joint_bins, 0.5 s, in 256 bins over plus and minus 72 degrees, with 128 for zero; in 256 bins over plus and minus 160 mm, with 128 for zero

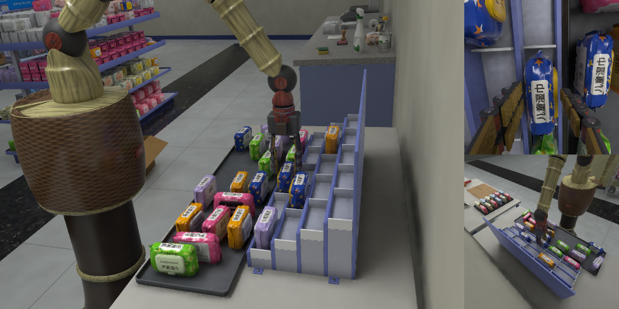R joints 2 48 25 74 0 33 95, 687 -27 106, 0 0 -100, -99 13 0, 54. Torso joints 406. Base. Camera 780 -1194 678, -20 89 -40, 98 17 -10

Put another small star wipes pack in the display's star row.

128 117 128 135 128 132 128 100 128 128 128 128
